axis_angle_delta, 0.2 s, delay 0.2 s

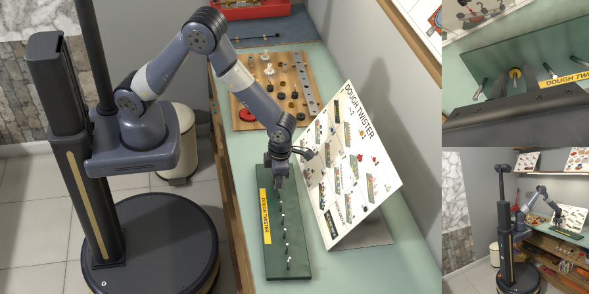R 460 -233 33, 0 0 -100, -9 -100 0, 32. Base. Camera 192 -1176 1162, 7 70 -71, 99 -12 -2

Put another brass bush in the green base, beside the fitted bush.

position: -0.1 0.1 1.7; gripper: 3.2
base: 0.0 0.0 0.0
